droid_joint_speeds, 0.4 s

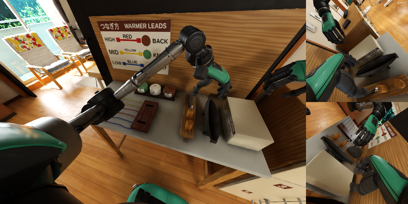R joints 87 62 -64 85 117 -77 -72, 554 -255 214, 26 9 -96, 0 100 9, 33, tips 15 23 125, 21 71 125, 4 71 125, -12 72 122, -27 74 109. L joints 69 19 -46 102 65 -87 -16, 497 -38 195, 17 4 -99, -24 97 0, 76, tips 15 -1 124, 21 -92 125, 4 -92 125, -12 -93 122, -28 -94 107. Torso joints 232. Base. Camera 140 33 465, 64 30 -71, 38 -92 -5

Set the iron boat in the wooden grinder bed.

[0.08, -0.23, -0.03, -0.26, -0.04, -0.32, -0.25, 0.65, 0.000, 0.000, 0.000, 0.000, 0.000, 0.000, 0.000, 0.000, 0.000, 0.000, 0.000, 0.000, 0.000, 0.000, 0.000, -0.14, -0.22, -0.24, -0.32, -0.07, 0.29, -0.43, 0.21, 0.000, 0.000, 0.000, 0.000, 0.000, 0.000, 0.000, 0.000, 0.000, 0.000, 0.000, 0.000, 0.000, 0.000, 0.000, 0.000, 0.000, 0.000, 0.000]
